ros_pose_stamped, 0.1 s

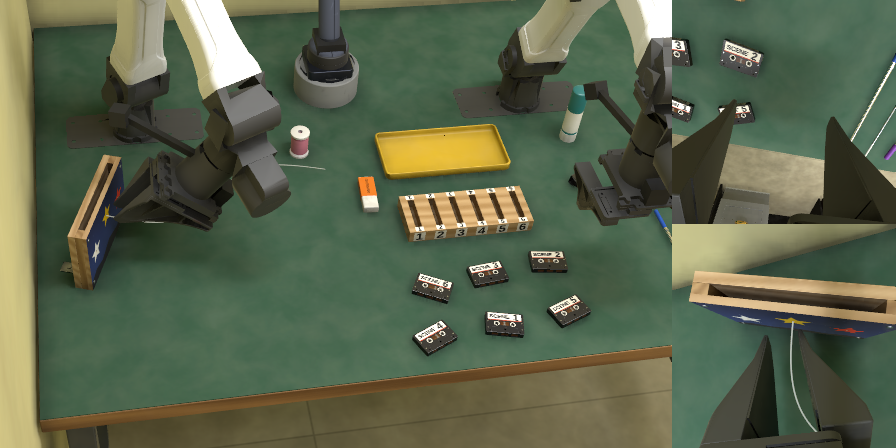R 304 -328 86, -1 -64 -77, -100 4 -2, 24. L 399 297 124, -1 -2 -100, -2 100 -2, 75. Camera 1318 -316 1150, -66 18 -73, 19 98 7
right_pose: {position: {x: 0.3043, y: -0.3277, z: 0.0857}, orientation: {x: 0.648, y: -0.682, z: 0.243, w: 0.239}}
right_gripper: {position: 0.0238}
left_pose: {position: {x: 0.3986, y: 0.2966, z: 0.1239}, orientation: {x: 0.009, y: -1.000, z: 0.009, w: 0.006}}
left_gripper: {position: 0.0750}

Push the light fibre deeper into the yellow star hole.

right_pose: {position: {x: 0.3049, y: -0.3254, z: 0.1045}, orientation: {x: 0.665, y: -0.675, z: 0.231, w: 0.221}}
right_gripper: {position: 0.0348}
left_pose: {position: {x: 0.3985, y: 0.2964, z: 0.1238}, orientation: {x: 0.009, y: -1.000, z: 0.009, w: 0.006}}
